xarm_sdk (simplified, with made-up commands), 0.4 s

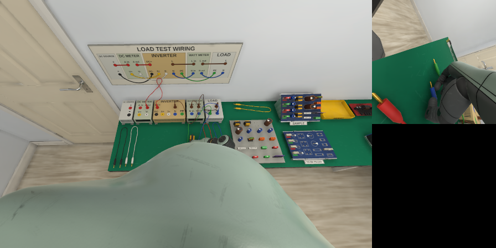R 417 39 2, 38 19 -91, -42 91 1, 11, tips 22 35 129, 23 78 131, 8 53 90, -14 48 80. Base. Head 15 61. Camera 93 17 903, 46 12 -88, 26 -97 0
arm.set_servo_cartesian([416.6, 39.4, 2.3, 179.6, 25.1, -155.2])
arm.set_gripper_position(79)
arm.move_thumb(22.2, 35.3, 128.8)
arm.move_index(23.2, 77.7, 130.7)
arm.move_middle(7.5, 52.5, 89.6)
arm.move_ring(-13.6, 48.3, 80.0)
base.move(0.0, 0.0, 0.0)
head.move(15.1, 61.4)

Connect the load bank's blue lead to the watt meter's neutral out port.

arm.set_servo_cartesian([417.0, 40.1, 0.5, 179.6, 25.2, -155.2])
arm.set_gripper_position(46)
arm.move_thumb(22.2, 38.3, 128.8)
arm.move_index(23.4, 73.2, 131.1)
arm.move_middle(7.4, 52.6, 89.0)
arm.move_ring(-13.6, 48.3, 80.1)
head.move(15.2, 61.4)
